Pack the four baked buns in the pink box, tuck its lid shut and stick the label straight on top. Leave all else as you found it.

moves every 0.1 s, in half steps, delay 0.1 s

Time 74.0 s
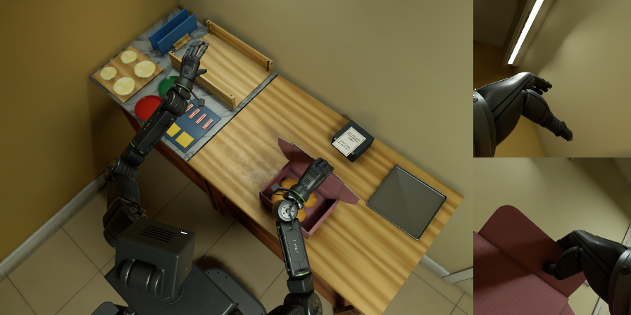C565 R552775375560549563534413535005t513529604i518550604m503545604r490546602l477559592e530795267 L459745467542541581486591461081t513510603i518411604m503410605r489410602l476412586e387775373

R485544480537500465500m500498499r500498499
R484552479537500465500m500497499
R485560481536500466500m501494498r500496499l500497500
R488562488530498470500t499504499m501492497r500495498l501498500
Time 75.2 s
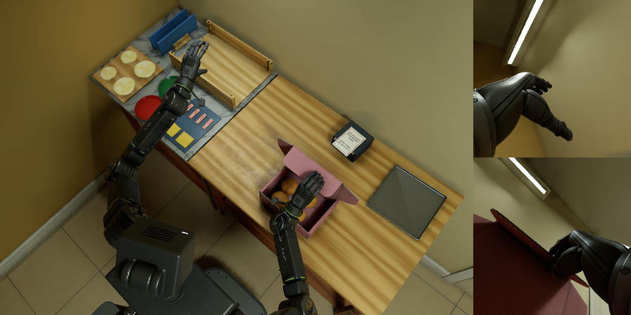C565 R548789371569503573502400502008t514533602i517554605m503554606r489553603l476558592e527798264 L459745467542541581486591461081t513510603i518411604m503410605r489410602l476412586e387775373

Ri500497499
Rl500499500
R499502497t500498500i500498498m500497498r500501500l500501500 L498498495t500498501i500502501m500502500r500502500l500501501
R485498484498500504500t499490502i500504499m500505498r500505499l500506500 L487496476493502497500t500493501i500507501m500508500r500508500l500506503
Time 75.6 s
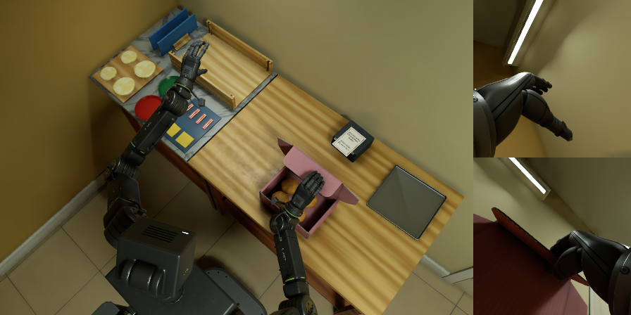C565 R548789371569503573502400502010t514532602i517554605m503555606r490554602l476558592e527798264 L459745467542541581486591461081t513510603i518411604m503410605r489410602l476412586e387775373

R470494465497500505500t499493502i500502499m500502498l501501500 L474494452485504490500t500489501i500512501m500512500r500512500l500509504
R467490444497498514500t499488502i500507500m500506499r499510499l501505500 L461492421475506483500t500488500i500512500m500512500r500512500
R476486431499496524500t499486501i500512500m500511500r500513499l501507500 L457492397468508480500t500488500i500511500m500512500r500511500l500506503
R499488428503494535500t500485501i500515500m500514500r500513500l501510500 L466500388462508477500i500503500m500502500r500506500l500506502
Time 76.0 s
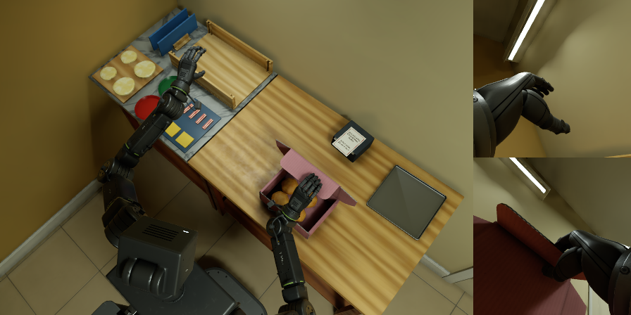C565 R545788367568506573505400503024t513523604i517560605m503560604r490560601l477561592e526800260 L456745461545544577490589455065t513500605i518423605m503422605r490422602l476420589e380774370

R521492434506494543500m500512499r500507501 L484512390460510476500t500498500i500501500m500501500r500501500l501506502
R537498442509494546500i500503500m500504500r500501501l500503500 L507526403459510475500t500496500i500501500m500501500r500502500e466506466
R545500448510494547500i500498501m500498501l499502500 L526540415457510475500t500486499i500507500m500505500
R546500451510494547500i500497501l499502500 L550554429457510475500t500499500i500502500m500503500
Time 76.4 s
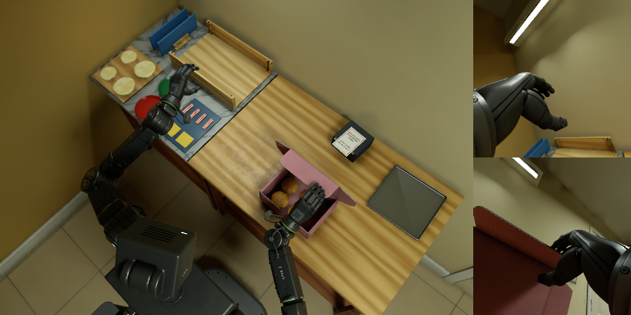C565 R546787357563519576527404502052t513509605i517574605m503574604r490572602l478572592e526802248 L452747443556552564498578438053t513493604i518427605m503426605r490427602l477427592e370773363

R547500449510494547500l499501500e515494450 L569564440457510475500
R546500451510494547500r499498500e517490451 L588574452459510475500
R550502453510494547500m500498500l500499500 L600578459459510475500
R551504460508494548500 L607582463460510476500
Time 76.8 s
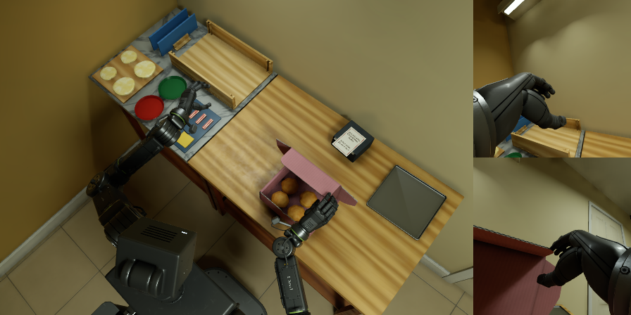C565 R554788349553531579551414499051t513508605i518572606m503571605r490571602l477573592e528801240 L462757433567557548505561421048t513491604i518430605m503429605r490429602l477427592e375780361

R551506465508494548500 L610584466460510476500
R552506472509492546500 L610584466462510477500
R554508475510494547500 L611584467462510477500
R555510482509494546500 L611584467462510477500e589542481
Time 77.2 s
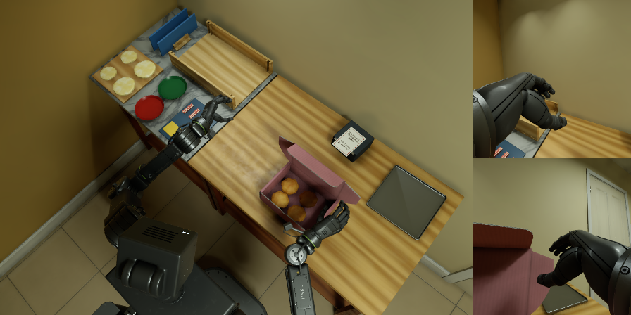C565 R562789344540540583573432498050t513508605i517571606m503571605r489571602l477573592e531799233 L480771428577556531508540409049t513491604i518429605m503429605r490429602l477427592e389790359

R559510489509494546500 L611586467460510476500
R562512497509492546500e539472492 L609586468460510476500
R564514502510492547500e541470498 L606586469462508477500
R565516507510494549500 L593574474468508480500
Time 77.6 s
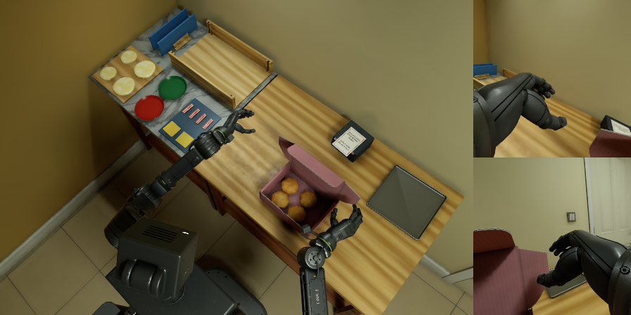C565 R571792342525545586588453498050t513508605i517571606m503571605r489571602l477573592e536795230 L499785422585550515506518402049t513491604i518429605m503429605r490429602l477427592e403797356

R566518510508494548500 L576562477472506484500
R567518513508494548500 L547538485483504489500
R566518514509494546500 L522520491
R558514513508494539500
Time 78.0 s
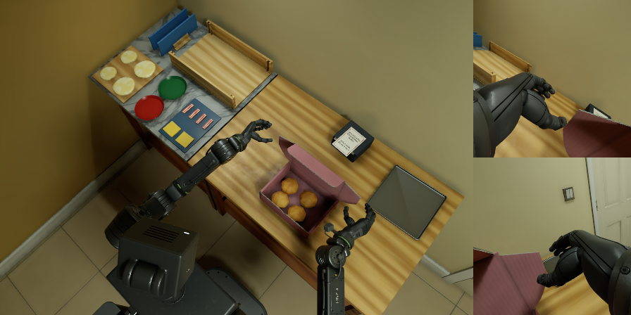C565 R582795344509545589598479501050t513508605i517571606m503571605r489571602l477573592e542790231 L513796418590543504503502400049t513491604i518429605m503429605r490429602l477427592e414800353

R547510509507496532500
R529506505504498520500
hold
R503500499500500504500
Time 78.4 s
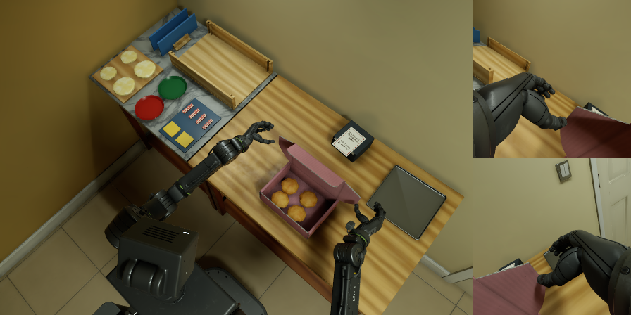C565 R590797346498542591600499503050t513508605i517571606m503571605r489571602l477573592e547786234 L514797418591542503503501400049t513491604i518429605m503429605r490429602l477427592e415800352

hold
hold
hold
hold
hold
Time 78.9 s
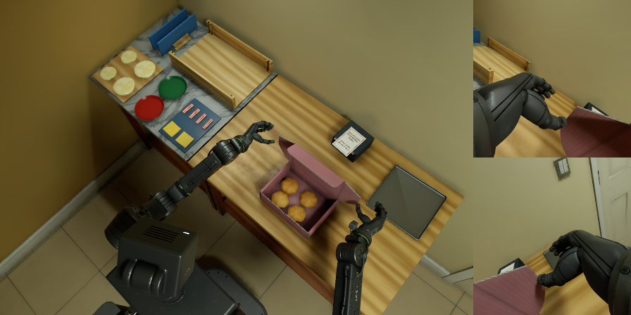C565 R591797346497542591600501503050t513508605i517571606m503571605r489571602l477573592e547785234 L514797418591542503503501400049t513491604i518429605m503429605r490429602l477427592e415800352

R496498500 L497498501
R495498502 L496500503
hold
hold
L498498499
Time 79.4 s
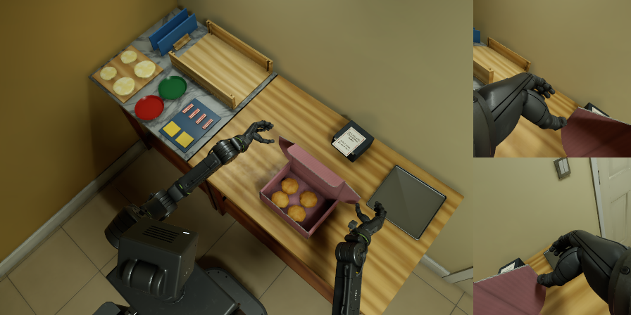C565 R590797347497542591600501503050t513508605i517571606m503571605r489571602l477573592e547785234 L514797418591542503503501400049t513491604i518429605m503429605r490429602l477427592e415800352

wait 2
R484498510t500503500i500497500m500497500r500497500l500497500 L514498485t500499500r500503500l500503500
R467496522i500499500m500499500r500495500l500495500e492510521 L529496472498502499500t500495500i500503500m500502500r500506500l500506500
R456494532501502498500t500500499m500498500r500498500l500498500e488516530 L543496461t500498500i500502500r500502500l499500500
R451494536t500503500i500496500m500495500r500495500l500495500 L548496456498504499500t500496500i500505500m500505500r500505500l500503500
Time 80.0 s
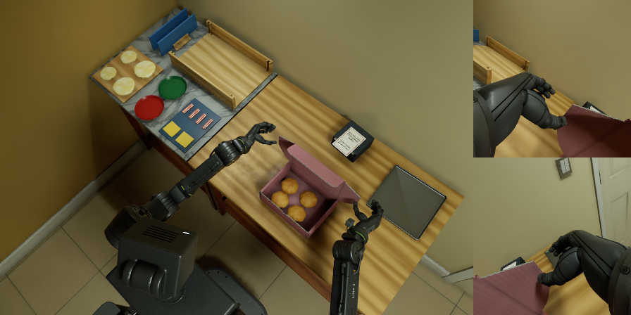C565 R587797349497542591600501503046t513510605i517569606m503569605r489567602l477569592e547786235 L517796416591542503503500400046t513489604i518431605m503430605r490433602l477432592e417801351

R454494535t500504500r500495500l500495500 L543498457t500496500i500505500m500505500r500505500l500503500
R459496529i500495500m500495500r500495500 L534498461i500505500m500505500l500503499
R471498519t500504500i500495500m500495500r500495500l500495500 L522498473t500496500i500505500m500505500r500505500l500503499
Rt499504500i500494500m500495500r500495500l500495500 L512498484t500496500i500505500m500505500r500505500l500504500
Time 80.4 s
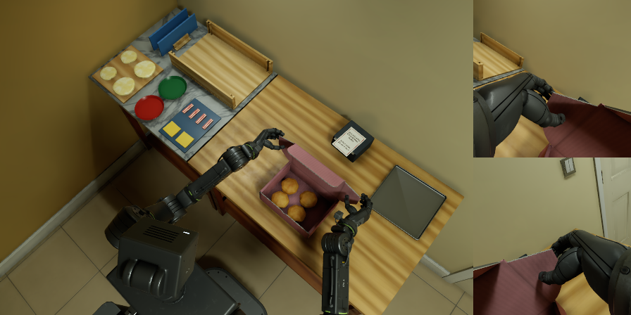C565 R581797354498542591600500502038t513514605i517565606m503563605r489562602l477564592e544789240 L524796410591542501501499400037t513485605i518436605m503436605r490438602l477434592e422802348

R491500505t499505500i500494500m500495500r500495500l500495500 Lt500496500i500506500m500505500r500505500l500506500
Rt500505500i500494500m500495500r500495500l500495500 Lt500496500i500506500m500505500r500505500l500506500
Rt500505500i500494500m500495500r500495500l500495500 Lt500496500i500506500m500505500r500505500l500505500
Rt500505500i500494500m500495500r500495500l500495500 Lt500496500i500506500m500505500r500505500l500505500
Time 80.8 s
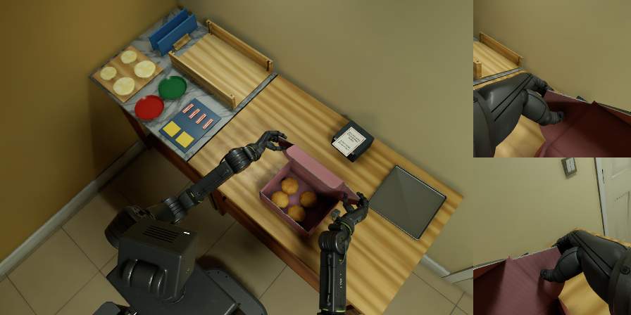C565 R579797355498542591600500502025t513519605i517557606m503557605r489557602l477558592e543790242 L525796408591542501501499400025t513481605i518443606m504442605r490443602l477440592e424802347

Rt500506500i500494500m500495500r501500500l500495500 Lt500495500i500506500m500505500r500506500l500505500
Rt500506500i500493500m500495500r500501500l500495500 Lt500495500i500506500m500505500r500506500l500499500
Rt500506500i500494500m500495500l500495500 Lt499500500i500506500m500505500r500500499
Rt500502499i500498499m500499499r500499499l500499500 Lt500501500m500505500r500499499
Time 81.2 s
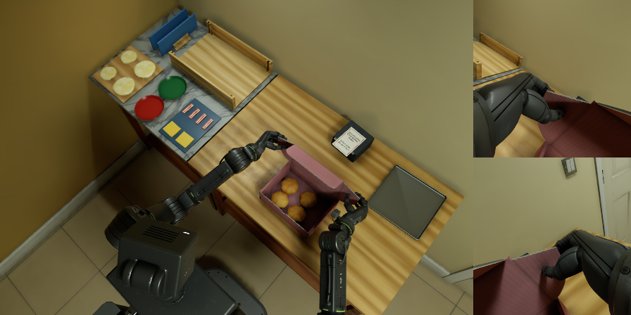C565 R579797355498542591600500502012t513525605i517549606m504550605r489556603l477553592e543790242 L525796408591542501501500400015t513477605i518451606m504449605r489448603l477442592e424802347

Rt501508497i500496498m500499499r500498499l500498499 Lt500495499i500502499m500501499r500503499l501500500
Rt501509497 Lt501488497i500504498m500501499r500501500l500501500
R495498497500504500500r500499500 L496500494502496501500t501483495i500506497m500501498r500502499e500500500
R484498492501514498500 L493500483502488501500r500503499e500506487
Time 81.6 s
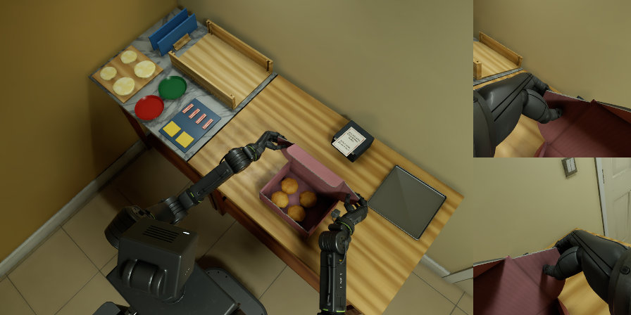C565 R579797355498542591600500502007t513528604i517547605m504549605r489555602l476553592e543790242 L525796408591542501501500400007t513473604i518455604m504451604r489447602l477442592e424802347

R472498489501524498500i500498500m500499500r500498500l501499500 L487502472502476501500i499505498m500502499r501504499l500502500e503514466
R459498484502536496500 L482502460503466499500r501504499l501503500e512522444
R454498484504542497500i500497499r500497499 L482502454502460496500i500503500r501505498e519522434
R455500487505542498500t500506498i500496498m500498499 L487502454502462496500t501492498i500502500e521518439
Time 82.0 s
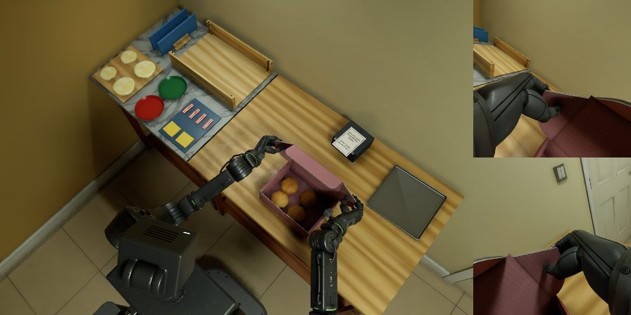C565 R576797353511542590599498488005t513530603i518547605m504550605r489556602l476554592e539794243 L523797405589543513514501401003t513469603i517456604m504452604r490447602l476442592e424804343

R454502493505536498500m500497499r501496499l502497499 L493502454503468495500i500503499m500503499r500505498e516512454
R448504497506528496500t500506498 L495502451503478495500i500504498e503508470
R441508498507520495500t501506498i500496499m500496498 L498506445503490493500i500507498m500504499l500501500e484506488
R436510500510508494500t501506499m500495498r500496499l503498500 L498512441505504494500i499508497m500504499e466504501
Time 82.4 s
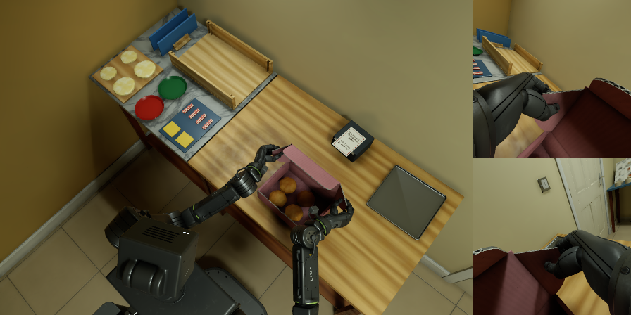C565 R568797351531539587595497468001t513535602i518547604m503550605r490555602l475552591e527801248 L521797397587540529531502405000t513465602i518453605m503453604r490451601l477444592e425807334

R435518497512500490500i499494498 L496518440505514494500i499510497r500499501l500501500e458506500
R439524493514500489500i499493497r500497499l503500500 L490526442508512493500i499510496e460508481
R444532486516500485500i499491497m500494497r500499500l502500500 L486534446509508491500i500509497
R454540480517498484500t500505498i499490497l499501500 L481542453512506490500t499495498l500501500
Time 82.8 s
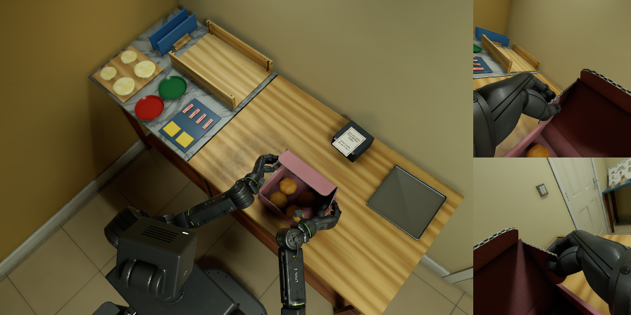C565 R559800350534531589594494466000t513534603i518547605m503546604r490551601l478551591e520805246 L519800388590535527527505404001t514467603i518452606m503454604r490451602l477445592e418808332

R462548473519492480500m500498499l499502500 L477548460512510490500
R468554469518484477500t499507497i500492497l499501500e495502442 L474554467513518491500r500501500
R475556470515478478500i500492497 L476554473513524491500
R481552475511476481500 L479552479512526493500
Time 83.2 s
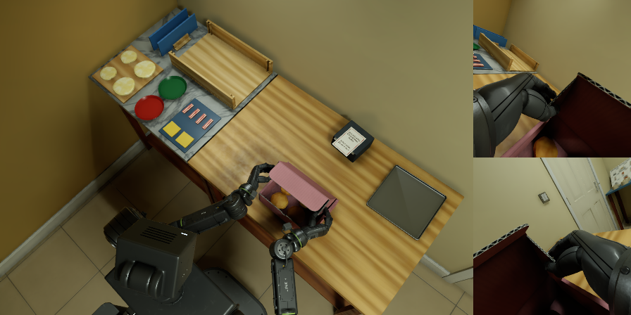C565 R554806346533520592594487469001t513533603i518548605m503546603r490551602l477553591e517806240 L515806384593528525523511403003t513467603i519451606m503452604r490451602l477446592e412809327

R485544481508478484500 L485544484511524496500t501497499i499507498m500503499
R490530488 L489530490t501498499i500502499m500501499r500499500
L494518495t500497499i500501499m500500499l500499500
R495510497 Lt500497499i500501499m500500499r500497500l500498500
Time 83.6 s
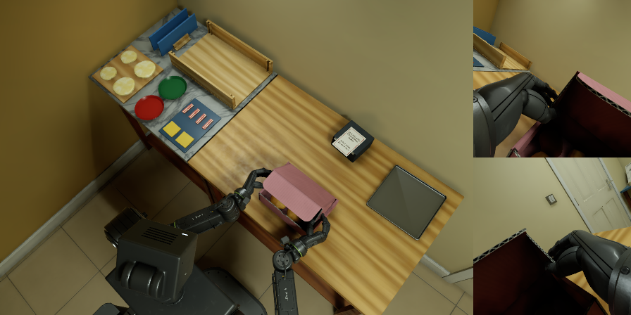C565 R552812343525512596595480478002t513533603i518549606m503547604r490551602l477552591e519805233 L513812381595524517513516402011t513472604i519447607m503451605r490451602l477446592e405809324

R496506500498496499500 Lt500498500i499501500m500499500r500497500l500497500
L498502499t500499499i499500499m500498500r500496500l500497500
Lt499506500i499493499m500492501r500493500l500493500
Lt499515500i499487498m500487501r500488500l500488500
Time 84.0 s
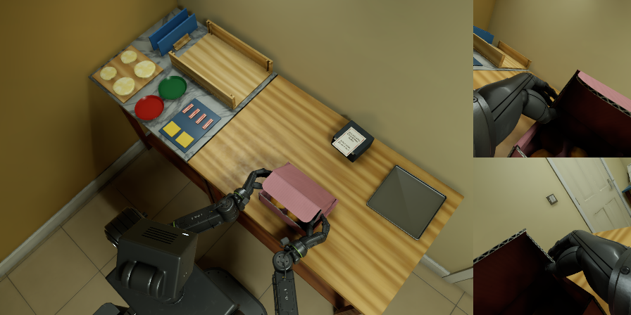C565 R552813343524512596595479478002t513533603i518549606m503547604r490551602l477552591e519805233 L513813381596525516512516402015t513474603i519444606m503448604r490446602l477442592e404809324

Rt499507498i499490497m501497499 Lt499520501i499485498m500487501r500487501
Lt500511500i499492499m500491500
Ri499488496 Lt500503500i500499500
Li500502501
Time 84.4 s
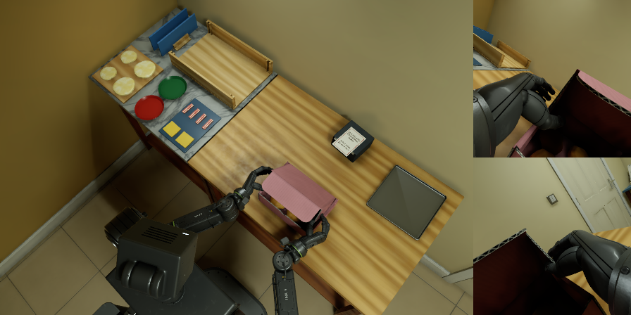C565 R552813343524512596595479479002t513532603i518548606m504546604r490551602l477552591e519805233 L513813381596525515511516402044t512490604i518431605m503435605r490434602l477432592e404809325

L486500491t500501501i500500501m500497500r500497500l500498500e487498498
L468500478e467496486
L444494477504502502500t500504500i500496500m500494500r500495500l500495500e443490490
L426480488508504506500t501504500i500496500r500496500l501497500e419480512
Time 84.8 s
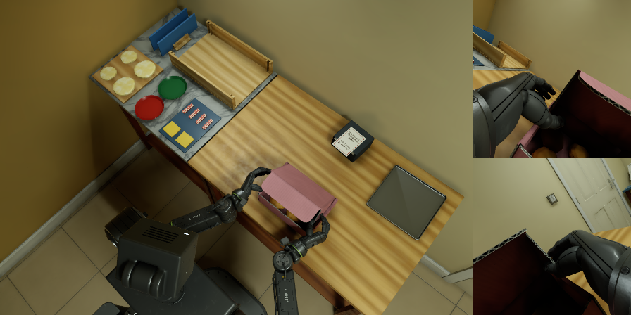C565 R552813343524512596595479479002t513532604i518548606m504546604r490551602l477552591e519805233 L510813379596525515511516402046t512490605i518432606m503432605r490431603l477429592e402809324

L422462513515508514500
L432442536522512524500i500498500l500499500
Ri498488495m500499499 L454428540528516529500t500501500
L477416529531516533500
